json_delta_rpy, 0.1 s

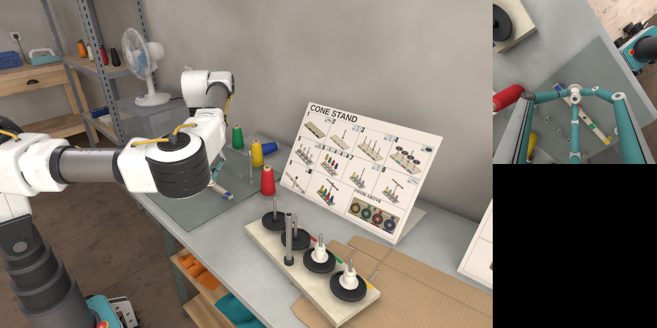R 521 -230 106, 0 0 -100, -35 94 0, 19, tips 0 -15 199, 14 8 199, -14 8 199. Base. Camera 73 -961 630, 55 67 -50, 75 -66 -6

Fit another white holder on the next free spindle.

{"arm": {"position": {"x": 2.3, "y": -23.5, "z": 6.2}, "grip": 0.02}}
